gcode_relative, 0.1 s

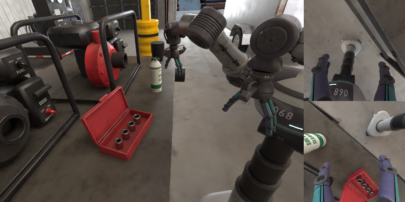R 110 -452 194, 0 0 -100, 0 100 0, 83, tips 0 -50 96, 8 49 97, -8 49 97. L 272 -46 241, 0 0 -100, 0 -100 0, 83, tips 0 50 96, 8 -49 97, -8 -49 97. Camera 596 53 473, -48 -69 -54, -80 60 -5

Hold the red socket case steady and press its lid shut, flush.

T1 G91 G1 X0.3 Y0.5 Z-8.8
T2 G91 G1 X0.1 Y-0.1 Z-8.8
